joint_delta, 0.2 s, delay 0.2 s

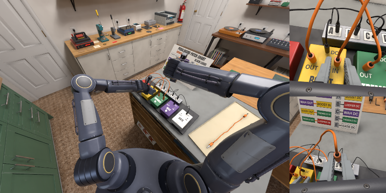R joints -16 24 19 96 -75 64 88, 564 -136 298, 67 -32 -67, -43 -90 0, 13. L joints 16 58 42 92 -93 23 39, 632 7 84, 56 -45 -69, -62 -78 0, 25. Torso joints 577. Base. Camera 50 10 687, 64 8 -77, 12 -99 0

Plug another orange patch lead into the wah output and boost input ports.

R497508491521490504539487 L510479506520510501498500 B500500500
